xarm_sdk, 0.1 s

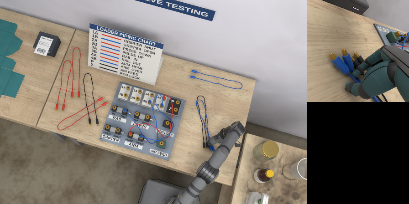R 469 -105 5, -1 0 -100, -54 84 0, 6, tips 13 26 104, 13 53 105, 5 37 63. Base. Camera 30 143 1957, 28 7 -96, 29 -96 2
arm.set_servo_cartesian([468.7, -105.2, 5.4, 179.9, -0.4, -147.2])
arm.set_gripper_position(62)
arm.move_thumb(12.7, 26.2, 104.1)
arm.move_index(12.8, 52.6, 105.1)
arm.move_middle(5.4, 36.7, 62.5)
base.move(0.0, 0.0, 0.0)

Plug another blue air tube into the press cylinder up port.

arm.set_servo_cartesian([468.9, -105.9, 2.8, 180.0, -0.5, -147.2])
arm.set_gripper_position(5)
arm.move_thumb(12.7, 30.2, 104.1)
arm.move_index(12.8, 48.6, 105.1)
arm.move_middle(5.3, 36.7, 62.6)
base.move(0.0, -0.2, 0.0)
